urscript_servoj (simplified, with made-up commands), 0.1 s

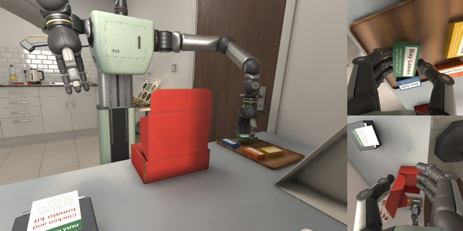R joints 123 59 -114 122 -71 10 -24, 503 -254 1104, 22 16 -96, -97 8 -21, 45, tips 0 -32 144, 23 31 146, 0 31 146, -23 31 146. L joints 92 59 -119 84 -59 4 -88, 537 445 868, 6 -3 -100, 92 -40 6, 47, tips 0 33 145, 23 -32 146, 0 -32 146, -23 -32 146. Torso joints 800. Base. Camera 1074 -290 1146, -83 50 -22, 51 86 3
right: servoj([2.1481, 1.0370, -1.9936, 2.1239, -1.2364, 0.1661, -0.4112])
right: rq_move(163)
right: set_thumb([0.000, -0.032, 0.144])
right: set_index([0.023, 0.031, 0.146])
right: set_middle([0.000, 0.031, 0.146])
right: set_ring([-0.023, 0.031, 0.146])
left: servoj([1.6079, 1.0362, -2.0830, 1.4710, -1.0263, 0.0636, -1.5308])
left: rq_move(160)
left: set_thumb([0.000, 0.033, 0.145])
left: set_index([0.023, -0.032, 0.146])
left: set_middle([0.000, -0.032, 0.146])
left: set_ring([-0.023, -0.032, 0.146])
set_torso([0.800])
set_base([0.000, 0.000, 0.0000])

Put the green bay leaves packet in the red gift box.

right: servoj([2.1493, 1.0370, -1.9929, 2.1235, -1.2375, 0.1674, -0.4112])
right: rq_move(162)
right: set_thumb([0.000, -0.032, 0.145])
left: servoj([1.6921, 1.0559, -2.0714, 1.5342, -1.1124, 0.0714, -1.4990])
left: rq_move(190)
left: set_thumb([0.000, 0.022, 0.143])
left: set_index([0.023, -0.026, 0.146])
left: set_middle([0.000, -0.026, 0.146])
left: set_ring([-0.023, -0.026, 0.145])
set_base([0.000, 0.000, -0.0002])
